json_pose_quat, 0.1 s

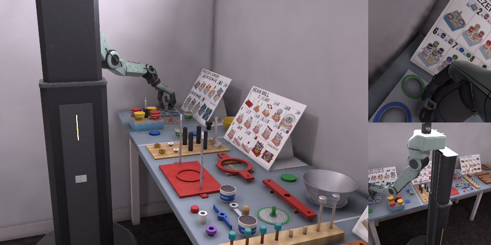R 445 -570 44, 0 0 -100, -11 -99 0, 16, tips 20 37 148, 31 72 150, 8 72 149, -13 48 73. Base. Camera -1629 60 600, 90 -33 -29, -34 -94 2
{"arm": {"position": [0.445, -0.570, 0.044], "rotation": [0.000, -0.999, 0.055, 0.000], "gripper": 0.016, "thumb": [0.020, 0.037, 0.148], "index": [0.031, 0.072, 0.150], "middle": [0.008, 0.072, 0.149], "ring": [-0.013, 0.048, 0.073]}, "base": [0.000, 0.000, 0.000]}

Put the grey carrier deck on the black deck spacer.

{"arm": {"position": [0.445, -0.570, 0.061], "rotation": [0.000, -0.999, 0.054, 0.000], "gripper": 0.001, "thumb": [0.023, 0.067, 0.136], "index": [0.028, 0.056, 0.145], "middle": [0.007, 0.058, 0.143], "ring": [-0.013, 0.049, 0.071]}}
